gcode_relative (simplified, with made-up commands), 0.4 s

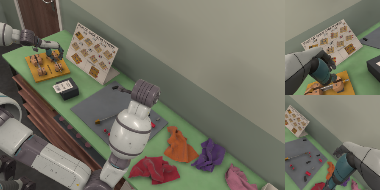R 466 -673 458, 0 0 -100, 100 0 0, 119, tips 21 -14 152, 30 130 154, 6 130 155. L 777 146 138, 11 -17 -98, -90 40 -17, 16, tips 21 -40 153, 33 -76 155, 9 -76 154. Base. Camera -201 -877 1303, 64 22 -74, 45 -88 13

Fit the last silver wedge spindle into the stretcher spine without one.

T2 G91 G1 X0.0 Y0.0 Z0.0 A0.0 B0.0 C0.0 S16.1
M100 (base) -37.6 -58.1 -0.1
